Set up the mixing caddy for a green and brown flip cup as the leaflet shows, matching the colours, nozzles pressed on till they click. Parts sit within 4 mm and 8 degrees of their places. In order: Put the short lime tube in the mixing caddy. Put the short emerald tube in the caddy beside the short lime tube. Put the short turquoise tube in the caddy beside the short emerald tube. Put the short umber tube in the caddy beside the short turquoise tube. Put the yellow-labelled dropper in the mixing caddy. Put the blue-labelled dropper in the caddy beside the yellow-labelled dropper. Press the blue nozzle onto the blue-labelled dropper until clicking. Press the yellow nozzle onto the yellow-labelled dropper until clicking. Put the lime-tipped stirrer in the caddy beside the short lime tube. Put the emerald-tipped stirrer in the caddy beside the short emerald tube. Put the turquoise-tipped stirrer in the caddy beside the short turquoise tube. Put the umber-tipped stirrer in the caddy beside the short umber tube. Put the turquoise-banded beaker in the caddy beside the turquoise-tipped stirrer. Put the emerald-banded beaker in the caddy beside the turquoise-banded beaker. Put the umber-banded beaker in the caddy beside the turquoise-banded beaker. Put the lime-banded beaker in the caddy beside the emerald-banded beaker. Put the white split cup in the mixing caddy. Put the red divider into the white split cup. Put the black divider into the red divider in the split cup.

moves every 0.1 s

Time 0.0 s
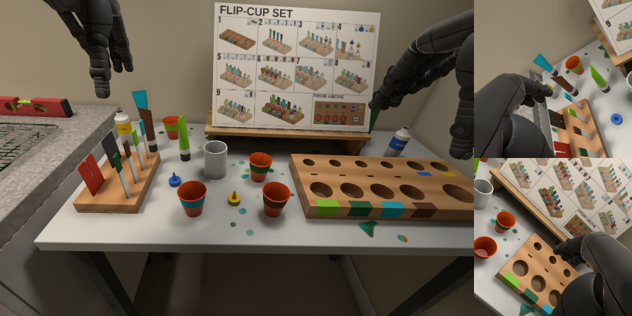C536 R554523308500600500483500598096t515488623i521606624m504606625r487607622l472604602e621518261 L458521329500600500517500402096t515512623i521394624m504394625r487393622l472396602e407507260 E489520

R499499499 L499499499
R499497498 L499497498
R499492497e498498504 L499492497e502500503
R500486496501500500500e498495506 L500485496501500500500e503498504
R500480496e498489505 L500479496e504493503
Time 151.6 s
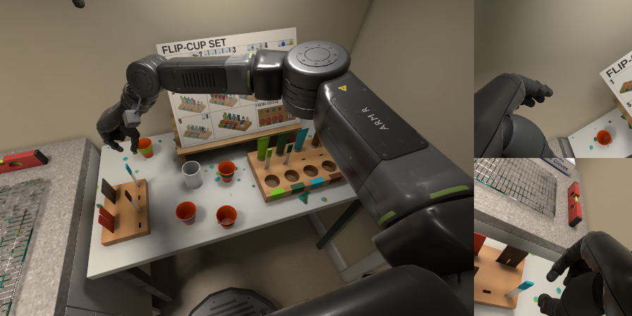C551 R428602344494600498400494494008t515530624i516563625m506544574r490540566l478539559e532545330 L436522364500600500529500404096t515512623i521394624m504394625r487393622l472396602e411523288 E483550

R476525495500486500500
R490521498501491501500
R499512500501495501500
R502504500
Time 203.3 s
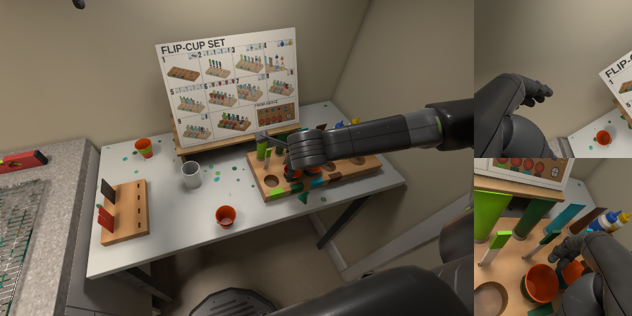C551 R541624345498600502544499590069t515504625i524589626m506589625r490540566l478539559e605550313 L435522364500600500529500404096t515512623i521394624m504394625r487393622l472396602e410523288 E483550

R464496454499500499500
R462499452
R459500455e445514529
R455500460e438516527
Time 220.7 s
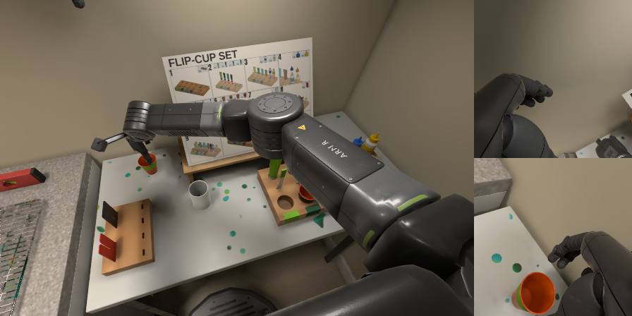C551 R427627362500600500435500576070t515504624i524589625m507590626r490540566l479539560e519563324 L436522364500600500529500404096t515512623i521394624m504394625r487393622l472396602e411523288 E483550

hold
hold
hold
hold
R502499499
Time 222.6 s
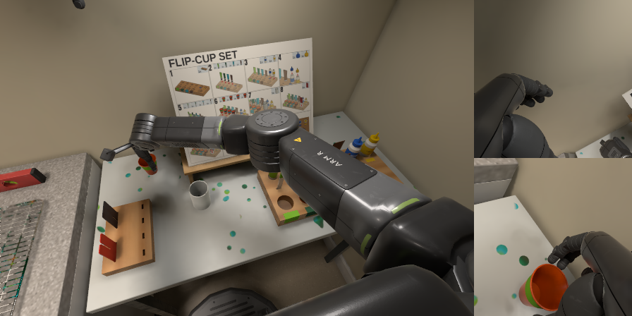C551 R428636363500600500435500576065t515507624i523587625m506587626r490540566l479539560e518570321 L436522364500600500529500404096t515512623i521394624m504394625r487393622l472396602e411523288 E483550

Rt500505500i500495500m500495500
Rt500504500i500495500m500495500
Rt500504500i500495500m500495500
Rt500504500i500495500m500495500
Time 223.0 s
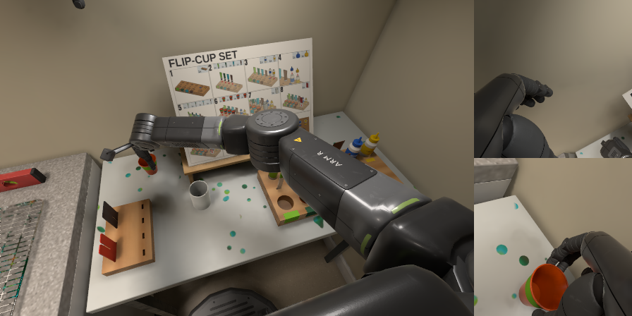C551 R428636363500600500435500576054t515512624i523581625m506581626r490540566l479539560e518570321 L436522364500600500529500404096t515512623i521394624m504394625r487393622l472396602e411523288 E483550

Rt500504500i500495500m500495500
Rt500504500i500495500m500495500
Rt500499500i500501500m500494500
Rt500503500i500499500m500499500
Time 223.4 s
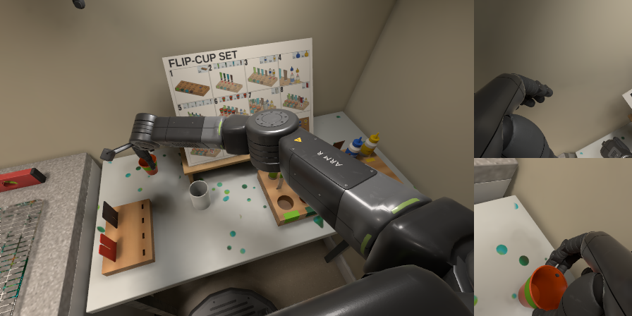C551 R428636363500600500435500576048t515513625i524577626m506575626r490540566l479539560e518570321 L436522364500600500529500404096t515512623i521394624m504394625r487393622l472396602e411523288 E483550

Rt500509499i500497499m500498499r500500498l500501498
Rt501514498i500494499m500496498r500500497l501500497
Rl501500497
Ri499493499m500493498r500500497l501500497
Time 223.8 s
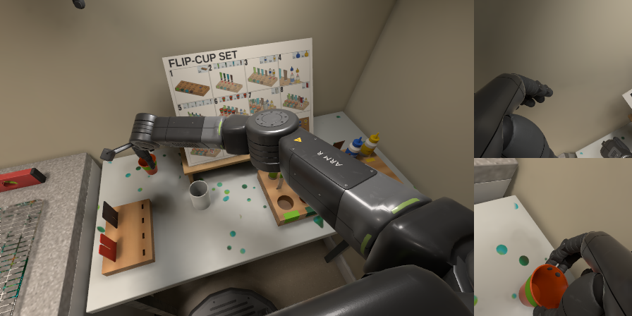C551 R428636363500600500435500576045t515516624i524576625m506576625r490540563l479539557e518570321 L436522364500600500529500404096t515512623i521394624m504394625r487393622l472396602e411523288 E483550

Rr500500497
R501497499500499500500r500500497l500500498
R501488499500497500500t500512499m500494499r500500497l500500498
R501476499501494500500
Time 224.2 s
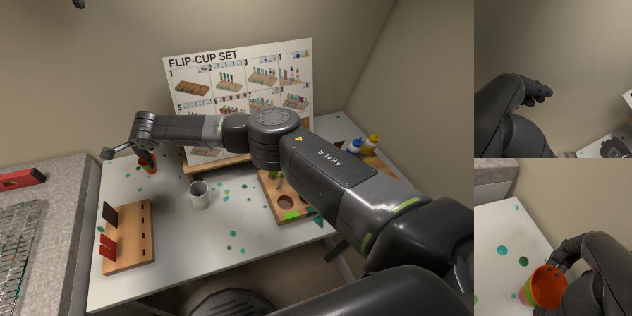C551 R428633362500600500433500574044t515516624i524576625m506575625r491540559l479539554e519570322 L436523364500600500529500404096t515512623i521394624m504394625r487393622l472396602e411523288 E483550

R501461500501488500500r499501498l500501498
R502451499500483500500
R505444496499480501500
R512445491499479501500r500501499l500501499e523476513
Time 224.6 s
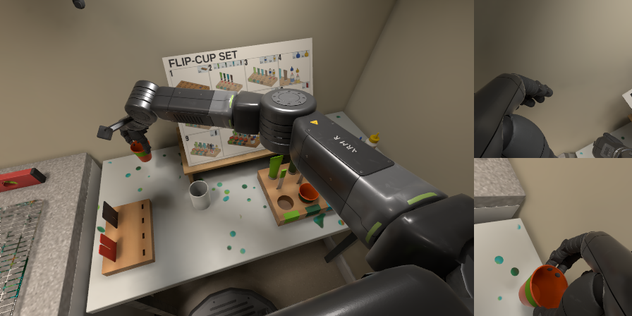C551 R429615362500600500418500557044t515516624i524576625m506575625r490541558l479540552e524562326 L436522364500600500529500404096t515512623i521394624m504394625r487393622l472396602e411523288 E483550

R523454483500478500500e534480514
R534466475500478500500e544486514
R543483469499479500500r500501499l500501499
R548492467499479500500
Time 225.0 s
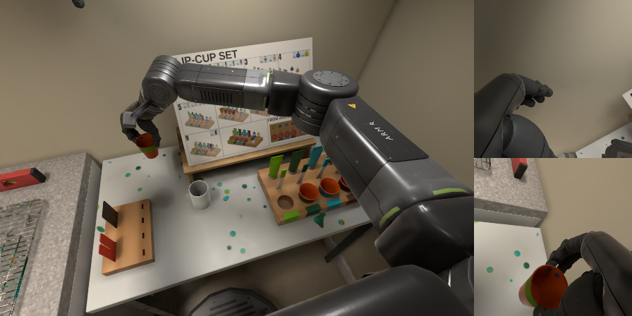C551 R442603352499600501405499531044t515516624i524576625m506575625r490542556l478542551e540556331 L436522364500600500529500404096t515512623i521394624m504394625r487393622l472396602e411523288 E483550

R551498469499479500500
R553500472499479499500
R555501476499478499500
R556501479499478499500
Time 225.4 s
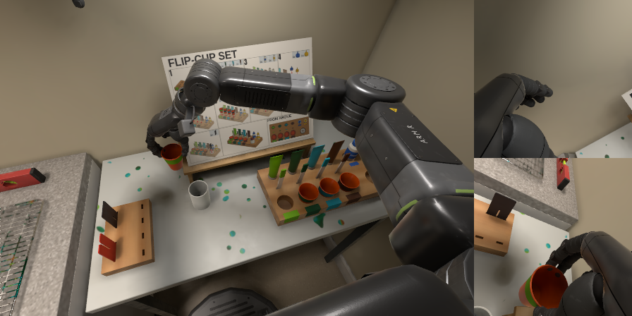C551 R459603343499600501400499507044t515516624i524576625m506575625r490542556l478542551e560559331 L436522364500600500529500404096t515512623i521394624m504394625r487393622l472396602e411523288 E483550

R557500483499478500500e549503491
R557500486499479499500
R557500488499479499500
R558501487499479499500
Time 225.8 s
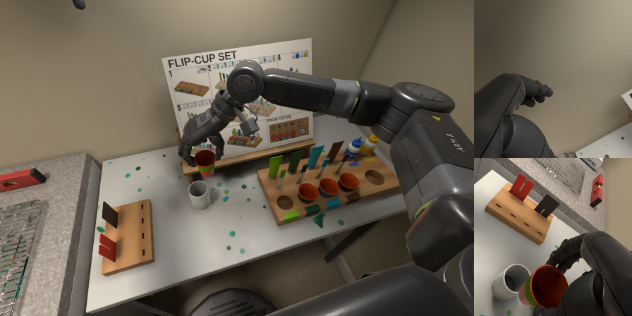C551 R483603337499600501403500475044t515516624i524576625m506575625r490542556l478542551e579560327 L436523364500600500529500404096t515512623i521394624m504394625r487393622l472396602e410523288 E483550

R557501487499479500500
R558501487499478499500
R557501487499478499500
R557500488499479499500e533496481
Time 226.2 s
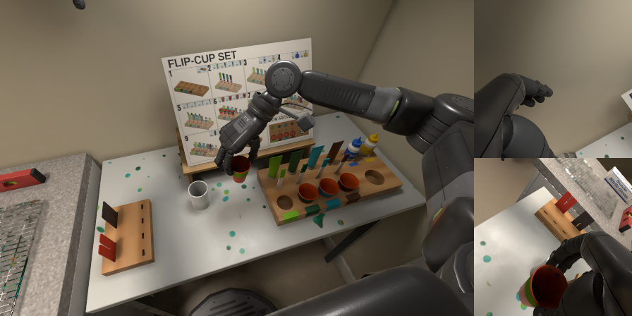C551 R505604333499600501415499448044t515516624i524576625m506575625r490542556l478542551e594561320 L435523364500600500529500404096t515512623i521394624m504394625r487393622l472396602e410523288 E483550

R558501488499479499500e531495480
R557502488499479499500e528495480
R554509487499478499500e526499479
R550519488500479499500t502512499r500501500e521501481
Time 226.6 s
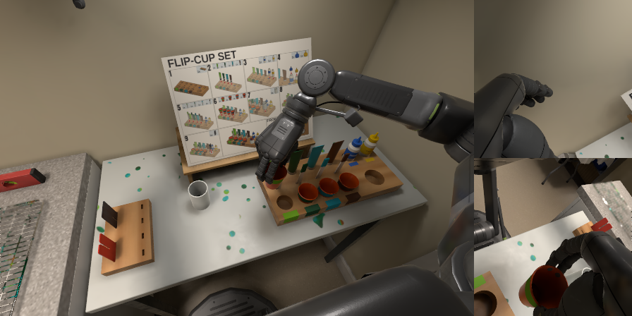C551 R527606328499600500433499426044t515516624i524576625m506575625r490542556l478542551e606559312 L435522364500600500529500404096t515512623i521394624m504394625r487393622l472396602e410523288 E483550

R540533491500479499500e513505487
R527541494500481499500
R514539496499484499500
R505528497499489499500
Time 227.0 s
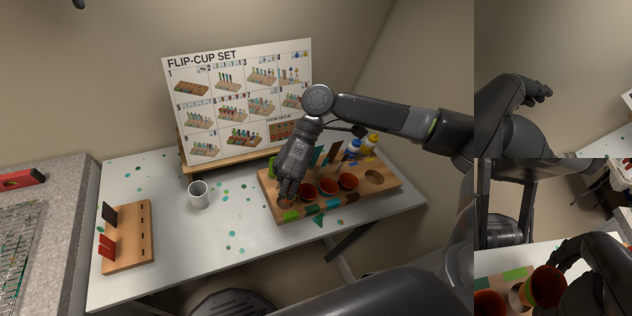C551 R536620326499600499452499412044t516516625i524576625m506575625r490543556l478542551e608563308 L435522364500600500529500404096t515512623i521394624m504394625r487393622l472396602e410523288 E483550

R501515498500494499500
hold
hold
Rt500512498
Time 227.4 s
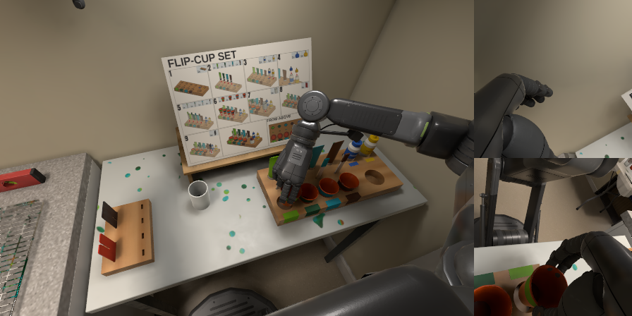C551 R537622326499600500455499410044t516516625i524576625m506575625r490543556l478542551e607564309 L435522364500600500529500404096t515512623i521394624m504394625r487393622l472396602e410523288 E483550

hold
hold
hold
R497499499
R497499499
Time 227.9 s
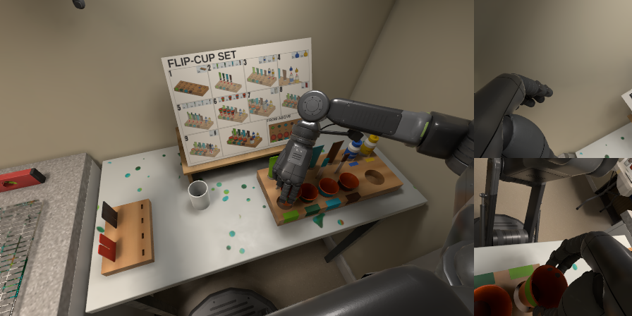C551 R537622326500600500455499411044t516516624i524576625m506575625r490543556l478542551e607564309 L435522364500600500529500404096t515512623i521394624m504394625r487393622l472396602e410523288 E483550

hold
hold
R498502499
R498506499
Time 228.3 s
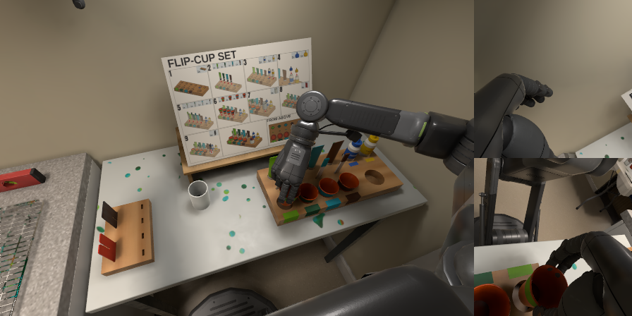C551 R536623326500600500455499411044t516516624i524576625m506575625r490543556l478542551e607564309 L435522364500600500529500404096t515512623i521394624m504394625r487393622l472396602e410523288 E483550

R498507499
R499506499
R499505499
R500507499
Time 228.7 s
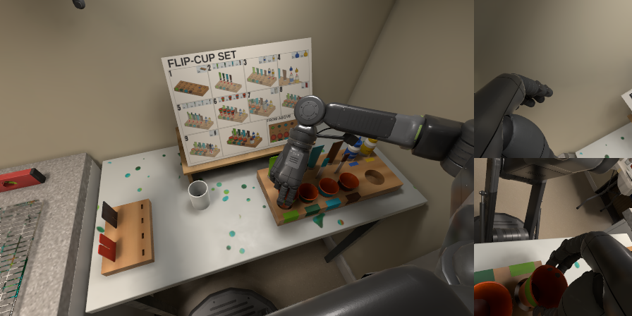C551 R536626326499600500455499411044t516516624i524576625m506575625r490543556l478542551e606566309 L435522364500600500529500404096t515512623i521394624m504394625r487393622l472396602e410523288 E483550

R500509499
R500511499t499512499i500494500
R499512499
R499511499
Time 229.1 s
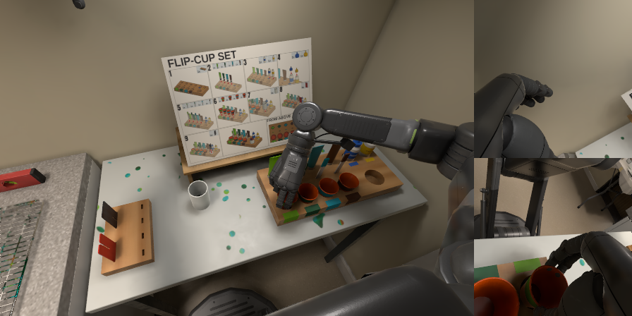C551 R536631327500600500455499411044t514516625i524575626m506575625r490543556l478542551e606567309 L435522364500600500529500404096t515512623i521394624m504394625r487393622l472396602e410523288 E483550

R499509498
R500507498
hold
hold
Rt502512498
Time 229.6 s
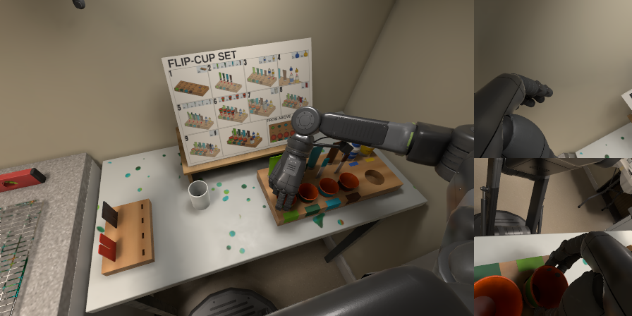C551 R536633326499600500455499411044t514516625i524575626m506575625r490543556l478542551e606569310 L435522364500600500529500404096t515512623i521394624m504394625r487393622l472396602e410523288 E483550

hold
hold
Rt501506499i500497499m500497499
Rt499500500i500499500m500499500
Rt500499500i500501500m500501500
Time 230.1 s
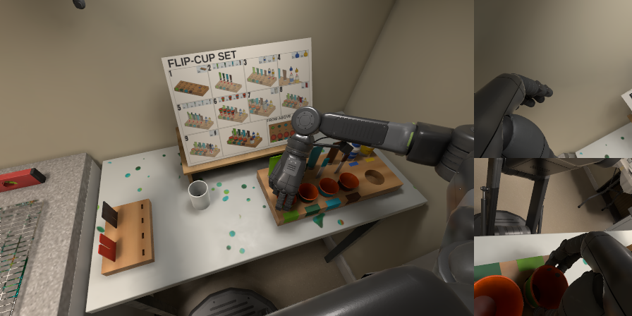C551 R536633326499600500455499411045t514515624i524576625m506576625r490543556l478542551e605569309 L435522364500600500529500404096t515512623i521394624m504394625r487393622l472396602e410523288 E483550

Rt500499500i500502500m500502500
Rt500499500i500503500m500503500
R499499499t500498500i500503500m500503500
Rt500493500i500508500m500508500r500498503l500498503
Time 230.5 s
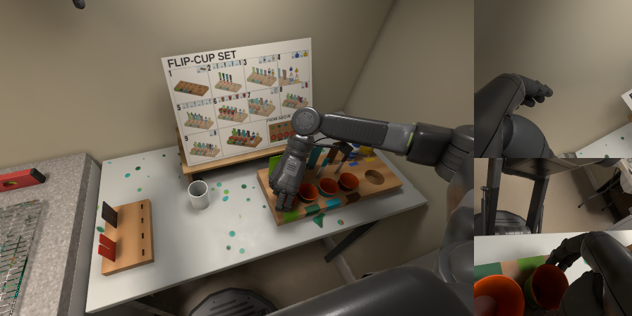C551 R536634326500600500455499411052t514512624i524580626m506579625r490543556l478542551e605569309 L435522364500600500529500404096t515512623i521394624m504394625r487393622l472396602e410523288 E483550

Rt501494500i499508500m500508500r500497504l500499503
Rr500498506l501498506
Rl500500503
R499493499l500500503
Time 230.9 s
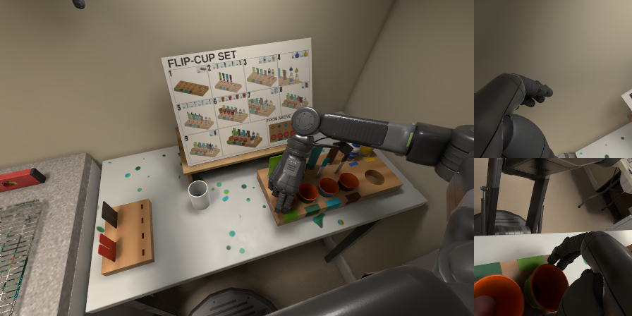C551 R536634326500600500455499411064t515507624i523587626m506586625r490540562l478540556e605569309 L435522364500600500529500404096t515512623i521394624m504394625r487393622l472396602e410523288 E483550

R499483499r500500502l500500502
R495475494500502500500t500496500i500504500m500504500r500500502
R487472483500506500500r500500502
R473477476500510500500r500500502l501500501
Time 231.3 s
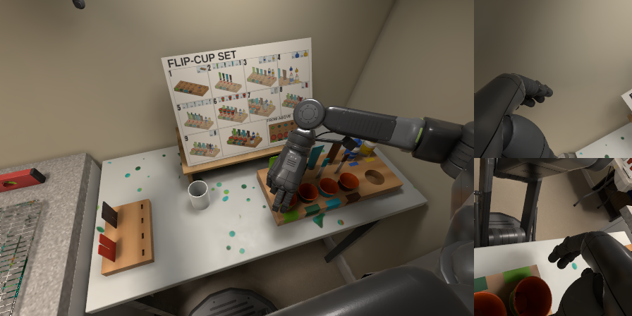C551 R533625323499600500451500413071t515504624i523590626m506590625r490540565l478540558e607566309 L435522364500600500529500404096t515512623i521394624m504394625r487393622l472396602e410523288 E483550

R458485477500512499500e488499511
R447492487500512499500l500499501
R441495502500512500500l500499501
R440495513500513501500
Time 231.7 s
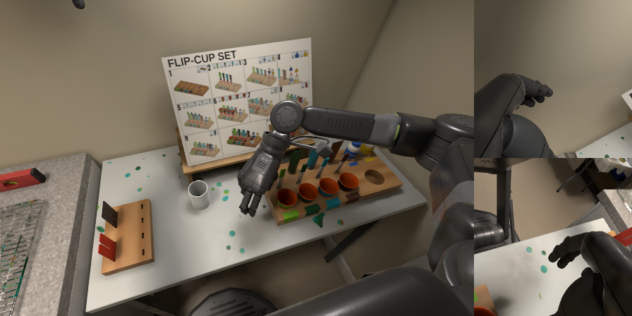C551 R513622320500600500437500422072t515503624i523590626m506590625r490540566l479539560e599568315 L435522364500600500529500404096t515512623i521394624m504394625r487393622l472396602e410523288 E483550

R440495517500513501500
R440495517501513500500
R441495517501512500500e453501521
R442495517501512500500
